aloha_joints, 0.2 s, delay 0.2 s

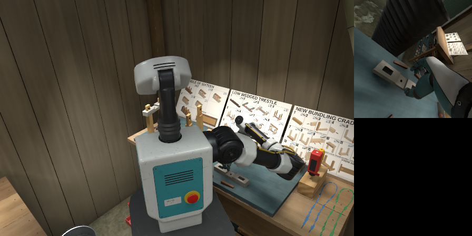R joints 3 58 105 98 -100 -101, 333 -365 105, 15 9 -98, -47 88 0, 53, tips 15 13 124, 24 80 125, 6 81 125, -10 40 66, -22 39 59. Torso joints 422. Base. Camera -654 102 960, 87 -18 -47, -23 -97 -7
[0.049, 1.005, 1.840, 1.708, -1.737, -1.765, 0.55, 0.015, 0.013, 0.124, 0.024, 0.080, 0.125, 0.006, 0.081, 0.125, -0.010, 0.040, 0.066, -0.022, 0.039, 0.059, 0.422, 0.000, 0.000, 0.000]

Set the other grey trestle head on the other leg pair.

[0.044, 0.968, 1.824, 1.663, -1.747, -1.785, 0.54, 0.015, 0.013, 0.124, 0.024, 0.080, 0.125, 0.006, 0.081, 0.125, -0.010, 0.040, 0.066, -0.021, 0.039, 0.059, 0.422, 0.000, 0.000, 0.000]
